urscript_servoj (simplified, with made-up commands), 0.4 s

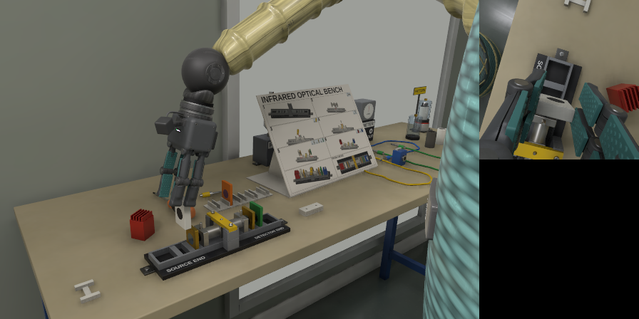R joints 130 55 33 125 98 42 -6, 618 -241 145, 14 26 -96, 89 -46 0, 39. Torso joints 776. Camera 213 300 433, 43 -85 -32, -89 -45 0
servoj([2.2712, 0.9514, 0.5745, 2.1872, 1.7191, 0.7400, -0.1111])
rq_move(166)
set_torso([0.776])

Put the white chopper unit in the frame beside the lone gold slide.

servoj([2.1884, 0.9174, 0.5713, 2.1776, 1.6299, 0.6690, -0.0433])
rq_move(184)
